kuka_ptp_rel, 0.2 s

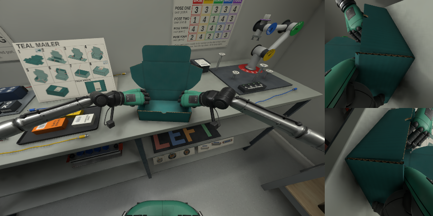R joints 60 55 -62 110 57 -39 -46, 580 -127 23, 70 -9 -71, 10 99 -3, 4, tips 13 37 123, 21 56 124, 5 57 124, -12 56 122, -27 58 109. L joints 73 57 -78 104 91 -21 -69, 585 101 28, 69 -16 -71, 2 98 -20, 7, tips 11 -37 122, 20 -58 123, 5 -60 124, -13 -62 121, -28 -64 110. Torso joints 206. Base. Head 0 36. Camera 156 0 416, 70 0 -71, 0 -100 0

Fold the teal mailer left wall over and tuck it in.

R: PTP_REL {A1 -0.03, A2 0.08, A3 0.01, A4 0.02, A5 0.06, A6 0.07, A7 -0.04}
R: GRIP(0.0)
L: PTP_REL {A1 -0.04, A2 -0.12, A3 0.02, A4 0.06, A5 -0.61, A6 0.01, A7 0.57}
L: GRIP(0.0)
L: SET_ring({ring_x -0.4, ring_y 1.2, ring_z -0.1})
